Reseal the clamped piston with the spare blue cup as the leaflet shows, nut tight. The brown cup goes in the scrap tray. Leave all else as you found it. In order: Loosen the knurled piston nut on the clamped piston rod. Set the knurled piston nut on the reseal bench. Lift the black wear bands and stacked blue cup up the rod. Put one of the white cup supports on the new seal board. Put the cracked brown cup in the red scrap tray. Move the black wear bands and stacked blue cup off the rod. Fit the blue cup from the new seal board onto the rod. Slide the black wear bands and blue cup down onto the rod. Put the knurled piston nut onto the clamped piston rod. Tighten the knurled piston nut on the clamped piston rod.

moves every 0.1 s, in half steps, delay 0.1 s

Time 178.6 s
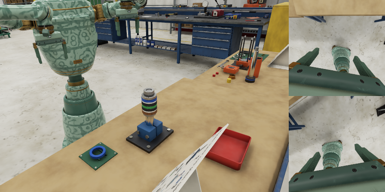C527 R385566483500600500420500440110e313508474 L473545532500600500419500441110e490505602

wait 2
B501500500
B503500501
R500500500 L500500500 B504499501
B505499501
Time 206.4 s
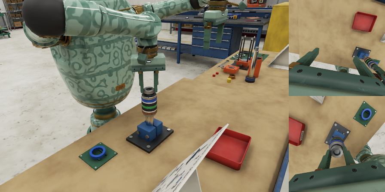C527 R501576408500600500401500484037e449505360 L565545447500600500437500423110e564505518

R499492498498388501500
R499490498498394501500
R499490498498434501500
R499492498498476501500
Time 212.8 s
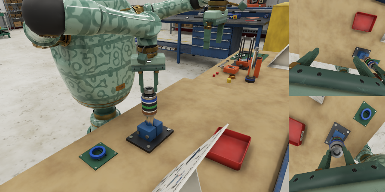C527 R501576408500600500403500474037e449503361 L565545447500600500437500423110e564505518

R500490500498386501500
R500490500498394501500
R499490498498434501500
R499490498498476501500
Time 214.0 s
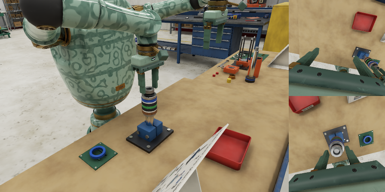C527 R501574408500600500424500435052e448501361 L565545447500600500437500423110e564505518

R500500500500612500500
R500500500499612498500
R498500501499612498500e500528493
R498500501500614497500
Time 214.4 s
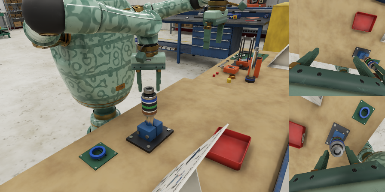C527 R501575408500600499403500523052e449506360 L565545447500600500437500423110e564505518

R500500500500612497500
R498500501500612500500
R498500501500612500500
R500500500499612498500
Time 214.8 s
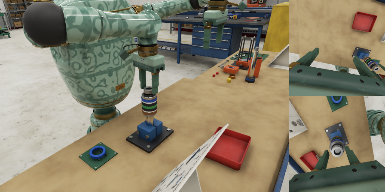C527 R501575408499600500452500588052e449511359 L565545447500600500437500423110e564505518

R498500501499612498500
R498500501499612498500
R498500501500612500500
R498500501502612499500
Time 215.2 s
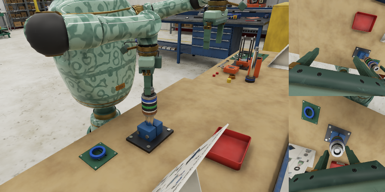C527 R501575408500600500532500595052e449517358 L565545447500600500437500423110e564505518

R500500500499612498500
R500500500499612498500
R500500503500612500500
R498500501500612500500
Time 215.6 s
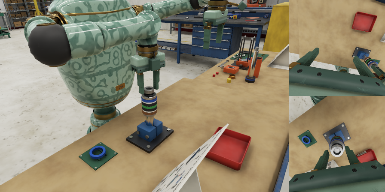C527 R501575408500600500592500539052e449522358 L565545447500600500437500423110e564505518

R500500500499612498500
R500500500499612498500
R498502501500612500500
R498502501500612500500
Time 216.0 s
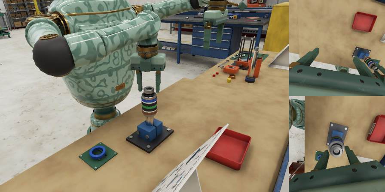C527 R501575408500600500591500458052e449529358 L565545447500600500437500423110e564505518

R498500501500612500500
R500498503499604498500
R501500502499566498500
R500500500500524500500
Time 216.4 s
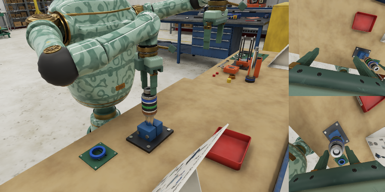C527 R501575408500600500542500409052e449533359 L565545447500600500437500423110e564505518

hold
hold
hold
R498500501500494500460
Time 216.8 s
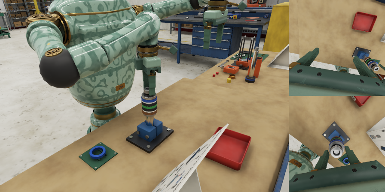C527 R501575408500600500532500405052e450534360 L565545447500600500437500423110e564505518

R498500501500484500460
R500498500500448500462
R499498498500408500500
R499498498500390500500
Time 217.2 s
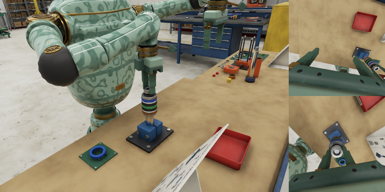C527 R501575408500600500556500417037e449533359 L565545447500600500437500423110e564505518

R499498498500388500500
R499498498498388501500
R499496498498386501500e502472499
R499496498498386501500
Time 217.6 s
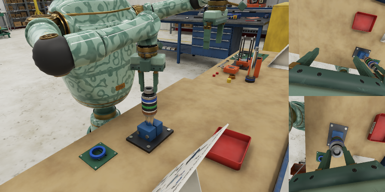C527 R501575409500600500600500496037e449525358 L565545447500600500437500423110e564505518

R500496497500386500500
R500496497500386503500
R500496497498388501500
R500496500500388500500
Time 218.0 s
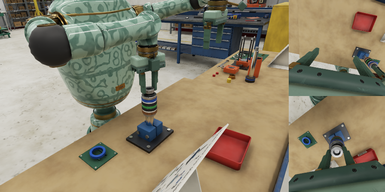C527 R501575408500600500570500571036e449519358 L565545447500600500437500423110e564505518

R499496498500386500500
R499494498500386500500
R499494498498388501500
R499494498498388501500
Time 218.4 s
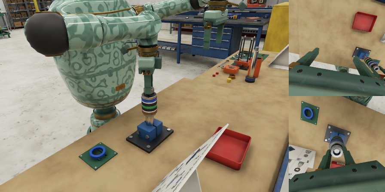C527 R501575409500600500494500600036e449513359 L565546447500600500437500423110e564505518

R499494498500388500500
R499494498498388501500
R499494498498386501500
R499494498498386501500
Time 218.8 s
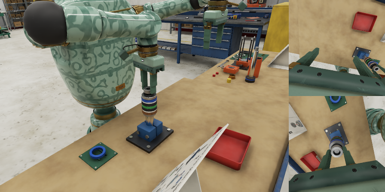C527 R501575409500600500422500563036e449508359 L565545447500600500437500423110e564505518

R499492498498386501500
R500492497498388501500
R500492497498388501500
R500492497498388501500
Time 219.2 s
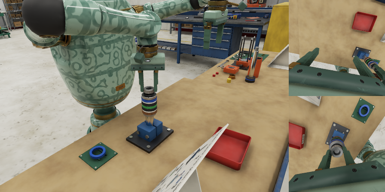C527 R501575409500600500401500485036e449504360 L565545447500600500437500423110e564505518

R500492497498386501500
R500492497498386501500
R500492497498394501500
R500492497498434501500
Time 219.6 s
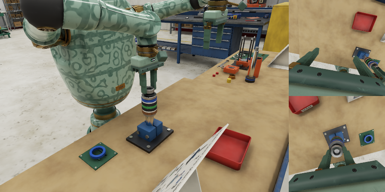C527 R501575409501600500443501418036e448501361 L565545447500600500437500423110e564505518

R500492497498474501500
hold
hold
R500492497498506501516
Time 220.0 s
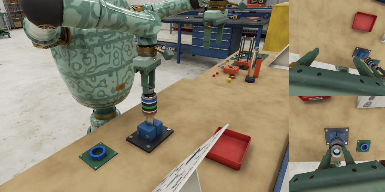C527 R501575409500600501453501412036e448500362 L565545447500600500437500423110e564505518

R500492497498518501500
R498496501500554500500
R500500503499590498500
R498500501499608498500
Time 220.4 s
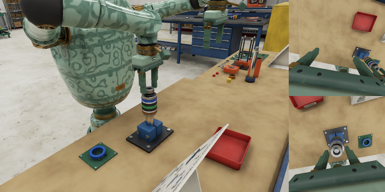C527 R501574408500600500424500435052e448501361 L565545447500600500437500423110e564505518

R500500500500612500500
R500500500500614500500
R498500501499612498500
R498500501499612498500
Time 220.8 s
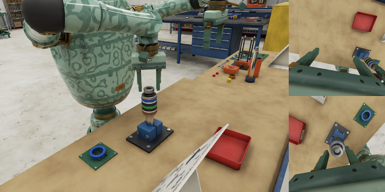C527 R501574408500600500400500503052e449503361 L565545447500600500437500423110e564505518

R498500501500612497500
R499500498500612497500
R500500500500612500500
R498500501500614500500e502528496
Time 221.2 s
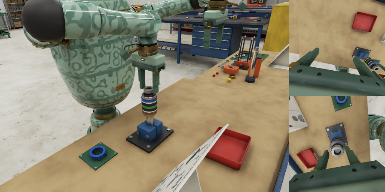C527 R501575408500600500443500582052e448509359 L565545447500600500437500423110e564505518

R500500503499612498500
R498500501499612498500
R498500501500612500500
R498500501500612500500
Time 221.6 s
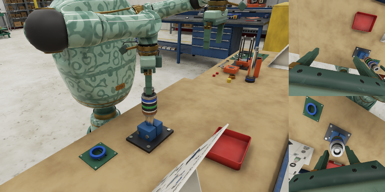C527 R501575408500600500512500599052e449513359 L565545447500600500437500423110e564505518

R500500500499612498500
R500500500499612498500
R498500501499612498500
R498500501499614498500
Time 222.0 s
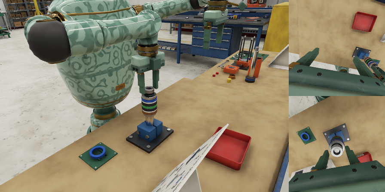C527 R501575408500600500581500558052e449518358 L565545447500600500437500423110e564505518

R498500501500612500500
R500502500502612499500
R500500500499612498500
R498500501499612498500
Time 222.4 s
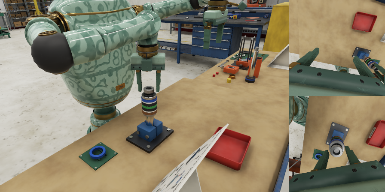C527 R501575408500600500595500468052e449526358 L565545447500600500437500423110e564505518

R500500503500612500500
R498500501500612500500
R500500500500604500500e505536507
R500500500500566500500
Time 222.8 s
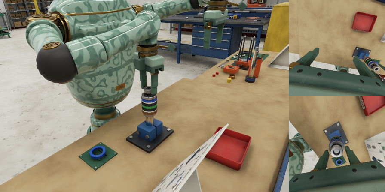C527 R501575408500600500550500413052e449531359 L565545447500600500437500423110e564505518

R498500501500524500500
hold
hold
R500500500
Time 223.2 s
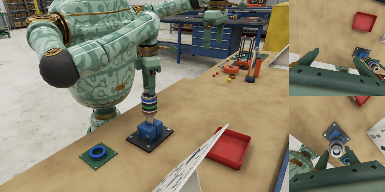C527 R501575408500600500532500405052e450534359 L565545447500600500437500423110e564505518

hold
R500500500500498500460
R498498501500492500460
R500498500499468498463
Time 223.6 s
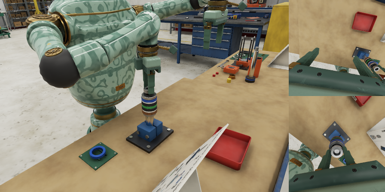C527 R501575408500600500533500406037e450534360 L565545447500600500437500423110e564505518

R500498500500430500500
R500498500500404500500
R499498498500396500500
R499496498500394500500
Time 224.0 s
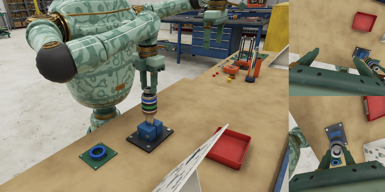C527 R501575408500600500577500436037e449530359 L565545447500600500437500423110e564505518

R499496498500394500500
R499496498500394500500
R499496498498394501500
R499496498498394501500
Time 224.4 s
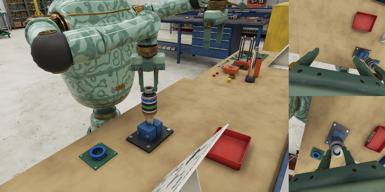C527 R501575409500600501598500519037e449522358 L565545447500600500437500423110e564505518

R499496498498394501500
R499494498498394501500
R500494497498394501500
R500494497498394501500
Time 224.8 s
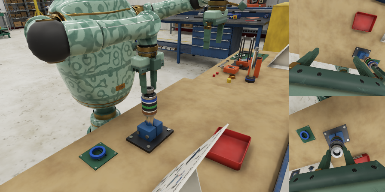C527 R501575409500600501556499583037e448517358 L565545447500600500437500423110e564505518

R500494497498394501500
R500494497498394501500
R500494497498394501500
R500494497498394501500
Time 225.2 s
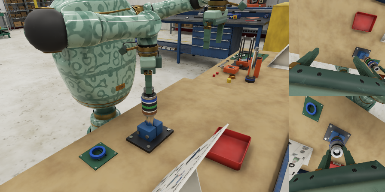C527 R501575409500600501490499600037e448513359 L565545447500600500437500423110e564505518

R500492497498396501500
R502492499498394501500
R502492499500394500500
R500492500500394500500
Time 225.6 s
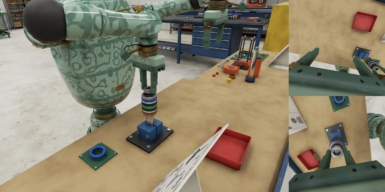C527 R501575408500600500417499556037e449507360 L565545447500600500437500423110e564505518

R499492498500394500500
R499492498500394500500
R499490498500394500500
R500492500498394501500
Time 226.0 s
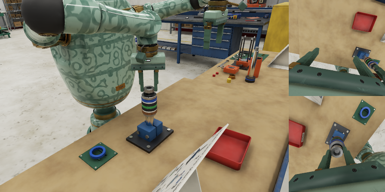C527 R501574408500600500402500481037e448503361 L565545447500600500437500423110e564505518

R500498500498394501500
R500498500500418500500
R498498501500460500500
hold
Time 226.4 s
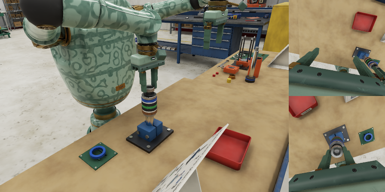C527 R501574408501600500428500431037e448500361 L565545447500600500437500423110e564505518

hold
hold
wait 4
R490476485 L498500501500500500465
R479458463500498500500
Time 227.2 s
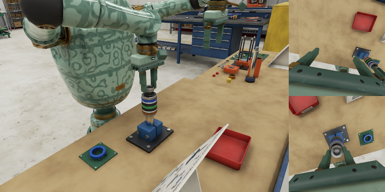C527 R501574408500600500428500431037e448500361 L565545447500600500437500423110e564505518

R465470437
R455496416501498502500 L493500497
R451508407501498502500 L470508482
R451516410 L443520464
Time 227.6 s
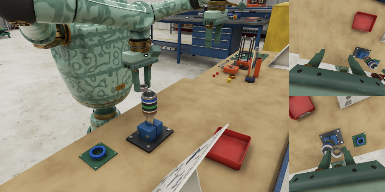C527 R493569393500600501429501430037e430499355 L564546447500600500437500423075e564505517

R455536416498498501500 L424528451
R462558429498496501500 L413530446
R474580450 L409532444
R486596470 L409534444e485510427
